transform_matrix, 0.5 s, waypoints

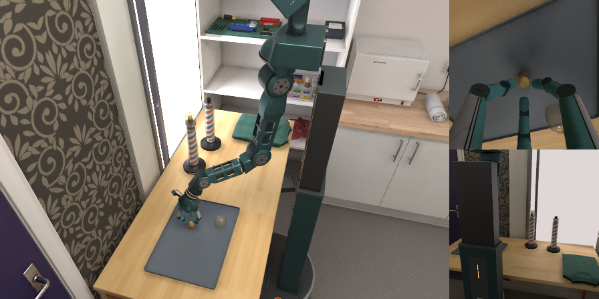R 384 200 63, 1 1 -100, -76 -65 -1, 33, tips 0 -25 153, 22 13 153, -21 12 153. Base. Camera -56 1059 1271, 23 -73 -64, -96 -29 -1
matrix: 0.652 -0.758 0.006 0.384 -0.758 -0.652 0.007 0.200 -0.001 -0.009 -1.000 0.063; gripper: 0.033; thumb: 0.000 -0.025 0.153; index: 0.022 0.013 0.153; middle: -0.021 0.012 0.153
base: 0.000 0.000 0.000

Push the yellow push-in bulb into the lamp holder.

matrix: 0.652 -0.758 0.000 0.384 -0.758 -0.652 -0.004 0.200 0.003 0.003 -1.000 0.036; index: 0.022 0.012 0.153; middle: -0.021 0.013 0.153
